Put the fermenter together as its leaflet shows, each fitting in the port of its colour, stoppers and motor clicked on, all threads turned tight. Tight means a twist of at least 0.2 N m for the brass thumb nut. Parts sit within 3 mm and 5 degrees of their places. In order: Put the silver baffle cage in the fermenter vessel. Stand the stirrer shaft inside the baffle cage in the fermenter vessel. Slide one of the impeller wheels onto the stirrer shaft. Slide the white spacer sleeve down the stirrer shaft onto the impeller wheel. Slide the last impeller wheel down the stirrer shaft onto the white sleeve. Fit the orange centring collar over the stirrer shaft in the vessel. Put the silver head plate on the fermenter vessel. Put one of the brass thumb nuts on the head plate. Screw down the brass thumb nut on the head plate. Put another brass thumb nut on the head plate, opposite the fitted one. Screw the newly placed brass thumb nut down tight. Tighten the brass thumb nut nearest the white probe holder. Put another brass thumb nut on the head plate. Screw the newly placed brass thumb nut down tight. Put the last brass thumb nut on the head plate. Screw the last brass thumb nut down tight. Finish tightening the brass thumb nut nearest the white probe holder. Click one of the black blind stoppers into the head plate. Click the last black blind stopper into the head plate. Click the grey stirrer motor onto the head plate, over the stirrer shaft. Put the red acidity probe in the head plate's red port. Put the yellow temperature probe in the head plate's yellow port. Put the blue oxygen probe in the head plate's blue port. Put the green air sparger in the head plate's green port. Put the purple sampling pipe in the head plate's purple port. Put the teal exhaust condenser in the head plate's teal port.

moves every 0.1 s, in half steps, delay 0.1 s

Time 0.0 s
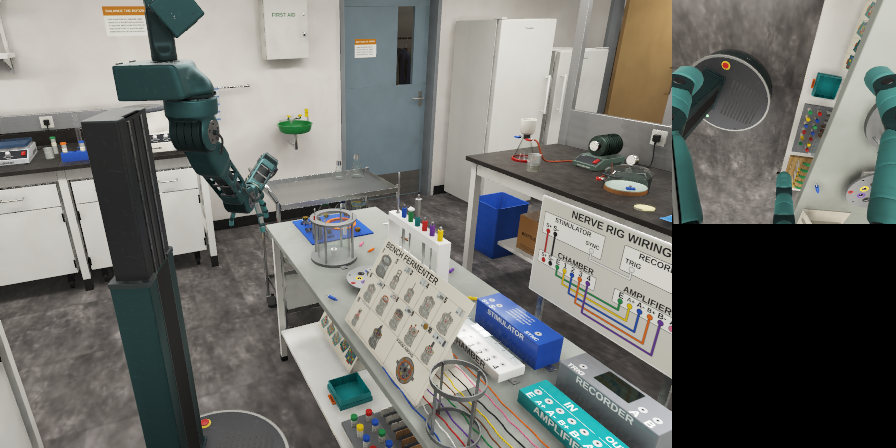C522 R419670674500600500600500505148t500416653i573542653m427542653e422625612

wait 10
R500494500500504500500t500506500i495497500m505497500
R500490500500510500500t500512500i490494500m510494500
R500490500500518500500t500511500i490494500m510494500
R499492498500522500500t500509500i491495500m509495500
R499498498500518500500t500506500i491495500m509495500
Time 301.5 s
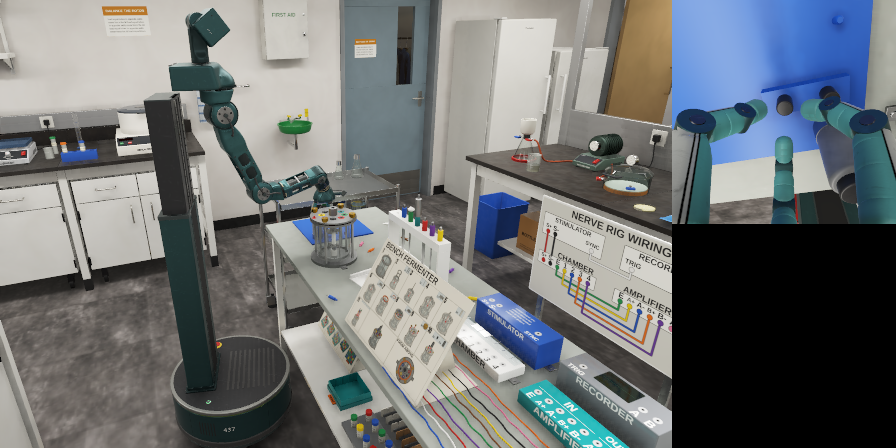C522 R485700751500600500467500406036t500474652i523513652m477513653e422648702

R500518500t500507498i492495497m509495496
R500528500t500502500i499500500m502499500
R500530500t500505498i494497498m507496497
R500526500t500513495i485491493m516491493
R500518500t500501500i499499500m501499500
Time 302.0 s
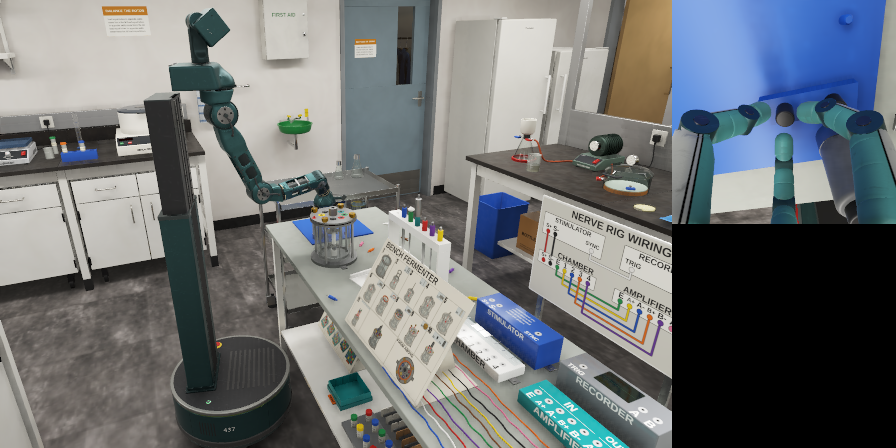C522 R486706751500600500467500406019t500481650i516509649m486508649e422648702

Rt500495502i505503503m494504503
Rt500491503i508505504m490505504
Rt500495502
Rt500499501i502501501m498501501
Rt500502500i498499500m502499500
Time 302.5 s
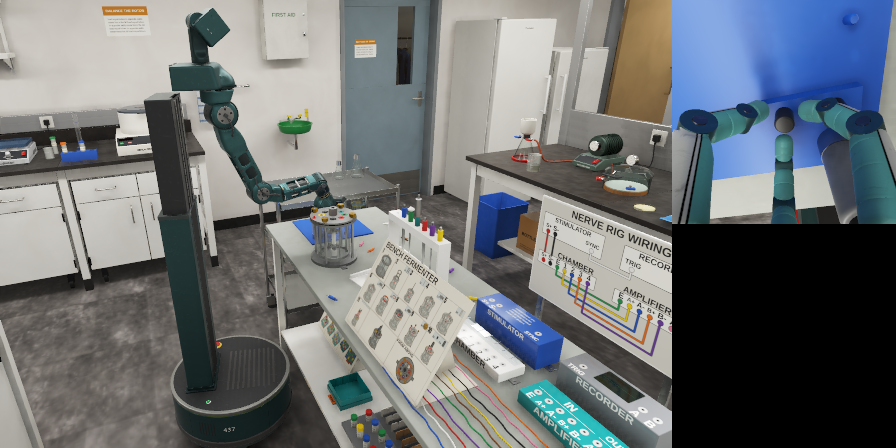C522 R486708751500600500467500406033t500475653i521512653m478512653e422648702

Rt500505500i495497500m505497500
Rt500505500
Rt500505500i495497500m505497500
Rt500505500i495497500m505497500
Rt500505500i495497500m505497500
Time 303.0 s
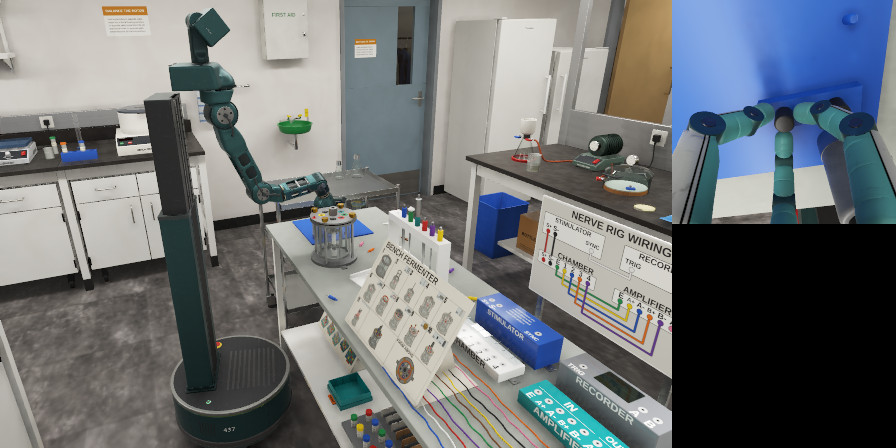C522 R486707751500600500467500406019t500482652i515509653m485509653e422648702

Rt500505500i495497500m505497500
Rt500506497i491495495m508495495
Rt500519489i475486483m524486483
Rt500529480i464479468m535480468
R500498500t500524485i470483476m529483477
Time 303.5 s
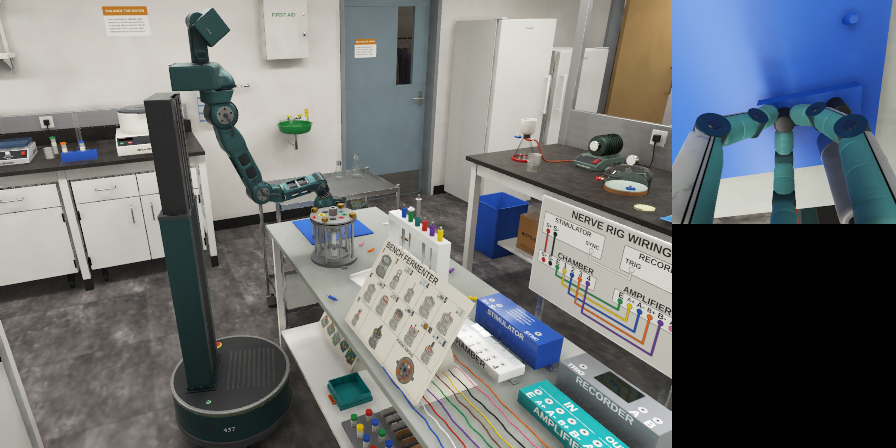C522 R486707751500600500467500406012t500486652i513507652m488507652e422648702

R500482500t500523486m528484478
R501464497m528484479
R501450488500502500500
R504440476500506500500
R505428460500510500500t500524485i469482475m530483477
